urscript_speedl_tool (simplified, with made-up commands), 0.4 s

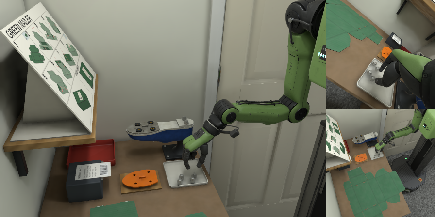R 108 654 817, -2 100 0, -97 -3 -26, 12, tips 15 28 124, 15 66 126, 6 44 74, -10 40 66. Base. Camera 1494, 0 46 89, 100 0 0

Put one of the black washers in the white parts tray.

speedl(in_tool([-0.025, 0.016, -0.066, 0.04, 0.01, 0.11]), a=5)
rq_move(224)
set_thumb([0.000, 0.000, 0.000])
set_index([0.000, 0.000, 0.000])
set_middle([0.000, 0.000, 0.000])
set_ring([0.000, 0.000, 0.000])
set_base([0.000, 0.000, 0.000])
